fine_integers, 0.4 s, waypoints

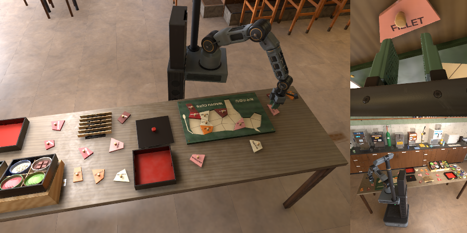R 482 -256 52, -1 0 -100, 10 -100 0, 32. Base. Camera -51 -1318 1148, -6 63 -77, 100 10 0
48162,-25571,5156,-31368,-1522,183,3155,0,0,0

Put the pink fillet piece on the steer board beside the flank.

48854,-25505,4048,-31380,-1408,114,3155,9,0,-4
